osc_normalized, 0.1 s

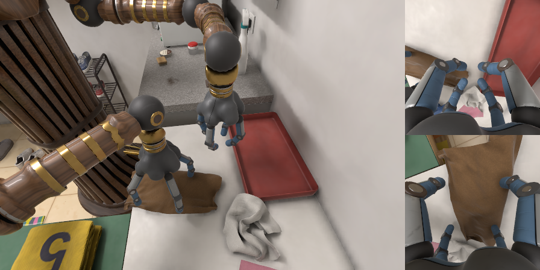R 597 -222 865, 2 -14 -99, 59 80 -10, 165, tips 0 -92 179, 92 -1 179, 0 92 179, -92 0 179. L 728 -49 957, 0 -1 -100, 18 98 -1, 43, tips 0 31 179, 32 0 179, 0 -31 179, -32 0 179. Base. Camera 834 -444 1419, -26 62 -74, 94 33 -5

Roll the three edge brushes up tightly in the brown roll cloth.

[-0.002, 0.024, 0.001, 0.000, 0.000, 0.000, -0.69, 0.000, 0.000, 0.000, 0.000, 0.000, 0.000, 0.000, 0.000, 0.000, 0.000, 0.000, 0.000, 0.000, 0.000, 0.000, 0.000, 0.000, 0.000, 0.56, 0.000, 0.000, 0.000, 0.000, 0.000, 0.000, 0.000, 0.000, 0.000, 0.000, 0.000, 0.000, 0.000, 0.000, 0.000]
